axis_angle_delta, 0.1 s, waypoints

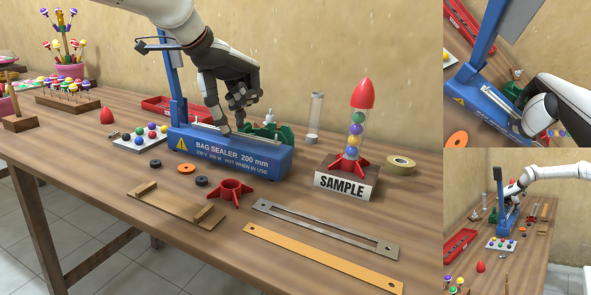R 645 -298 95, -2 -27 -96, 100 -8 1, 19, tips 21 38 176, 21 95 178, 9 62 105, -14 57 94, -30 55 85. Base. Camera 59 -600 344, 79 45 -42, 49 -87 0

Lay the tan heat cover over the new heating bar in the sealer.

position: 0.0 -0.1 2.4; rotation: 0.98 -0.07 0.16 0.8; gripper: 1.9; thumb: 0.0 0.0 0.0; index: 0.0 0.0 0.0; middle: 0.0 0.0 0.0; ring: 0.0 0.0 0.0; little: 0.0 0.0 0.0
base: 0.0 0.0 0.0
